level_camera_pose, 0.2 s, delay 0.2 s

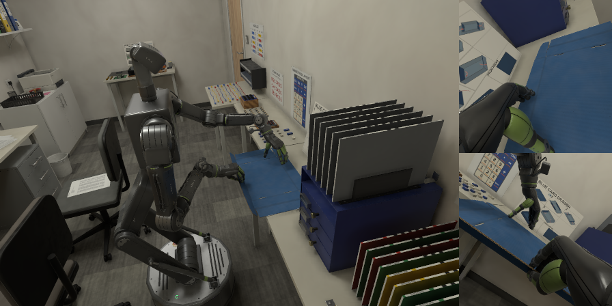R -27 800 1104, 48 86 14, 84 -50 21, 0, tips 16 36 122, 21 48 125, 3 48 125, -12 50 120, -27 49 109. L 161 782 1229, -6 100 -6, -72 0 70, 96, tips 15 12 123, 21 -106 124, 4 -106 125, -13 -107 122, -28 -103 103. Base. Camera 834, -5 50 86, 99 10 0
R493700526548586514584450521000t500500500i500500500m500500500r500500500l500500500 L540695557494600494428500570096t500500500i500500500m500500500r500500500l500500500 B500500500

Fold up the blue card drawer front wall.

R492700526548587514584450521000t502529486i498482491m502489494r500499500 L545693560492599489412498547096t499500500l500499499
